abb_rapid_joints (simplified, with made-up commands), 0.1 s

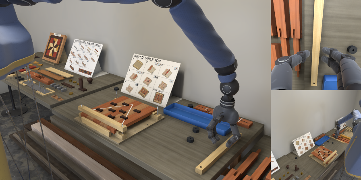R joints 68 93 -119 70 -41 17 9, 286 -1031 68, 0 0 -100, 43 90 0, 37, tips 0 -31 177, 15 29 178, -15 29 178. Torso joints 899. Base. Camera -776 -993 724, 88 31 -37, 32 -95 -2
MoveAbsJ [67.6,93.4,-119.1,69.7,-40.6,16.8,9.2], v10, fine, tool0;
g_MoveTo 37.3;
Set_thumb [0.0,-30.7,176.7];
Set_index [15.2,29.2,177.8];
Set_middle [-15.2,29.1,177.8];
Set_torso [898.8];
Set_base [0.0,0.0,0.0];

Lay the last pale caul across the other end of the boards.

MoveAbsJ [66.7,92.4,-119.9,69.2,-38.9,17.2,10.1], v40, fine, tool0;
g_MoveTo 37.6;
Set_thumb [0.0,-30.3,176.7];
Set_index [15.2,29.3,177.7];
Set_middle [-15.2,29.2,177.8];
